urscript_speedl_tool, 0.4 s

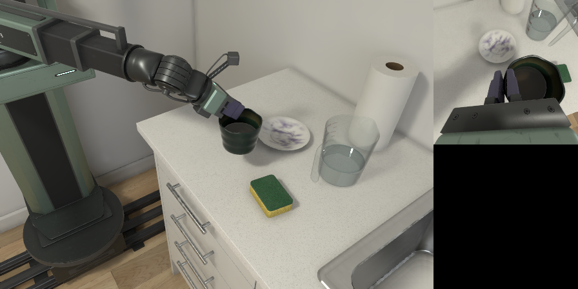R 46 497 699, 74 63 21, 37 -14 -92, 9. Base. Camera 650, 0 66 75, 100 0 0

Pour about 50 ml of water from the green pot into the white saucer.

speedl(in_tool([-0.003, -0.001, 0.001, -0.01, -0.02, -0.01]), a=5)
rq_move(238)
set_base([0.000, 0.000, 0.000])
